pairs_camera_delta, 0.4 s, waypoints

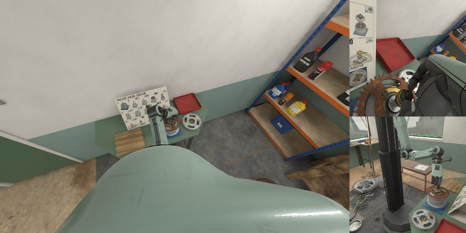R -37 14 938, 0 54 84, 72 -58 37, 14, tips 22 33 129, 23 80 130, 8 52 89, -13 48 80. Base. Head -14 58. Camera 993, 0 -53 -84

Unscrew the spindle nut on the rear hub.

grip=-7 thumb thumb_x=+0 thumb_y=+2 thumb_z=+0 index index_x=+0 index_y=-8 index_z=+1 middle middle_x=+0 middle_y=+0 middle_z=+1 ring ring_x=+0 ring_y=+0 ring_z=+0
